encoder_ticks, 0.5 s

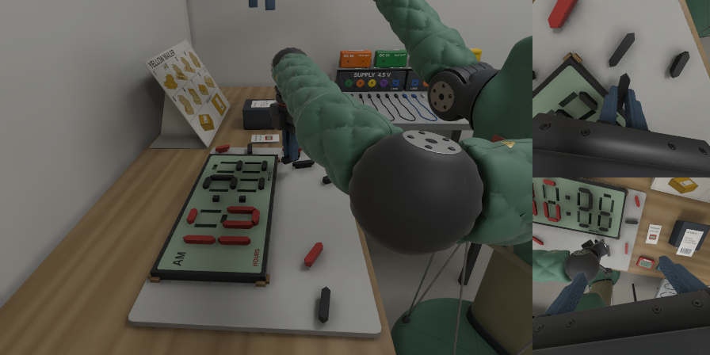R joints -4 126 31 109 -47 98 -146, 555 -419 408, 0 0 -100, 0 -100 0, 110. L joints 98 -1 -87 102 99 -91 -61, 527 -306 74, -1 1 -100, -27 96 1, 13. Torso joints 464. Camera 832 403 450, -28 -82 -50, -94 33 -3
2003,3484,2406,3294,1510,3164,392,110,3166,2031,1058,3209,3171,1011,1359,13,464

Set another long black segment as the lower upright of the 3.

2003,3484,2406,3294,1510,3164,392,110,3147,2045,1065,3143,3148,992,1041,0,464
